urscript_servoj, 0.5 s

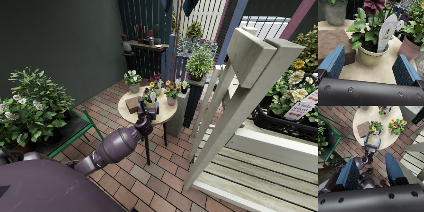R joints 130 30 -55 85 -90 83 -140, 627 182 1249, 26 48 -84, 75 -65 -14, 53. L joints 24 27 -11 116 134 57 69, 664 323 812, 90 42 -12, 43 -90 5, 94. Torso joints 133. Camera 274 41 1237, 65 36 -67, 48 -88 0
servoj([2.2729, 0.5275, -0.9576, 1.4811, -1.5678, 1.4523, -2.4389]) # right
rq_move(111) # right
servoj([0.4119, 0.4675, -0.1916, 2.0211, 2.3450, 0.9936, 1.2014]) # left
rq_move(0) # left
set_torso([0.133])

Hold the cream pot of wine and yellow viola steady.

servoj([2.2688, 0.5281, -0.9524, 1.4800, -1.5677, 1.4426, -2.4677]) # right
servoj([0.4678, 0.4019, -0.1897, 1.9579, 2.3182, 1.0232, 1.2305]) # left
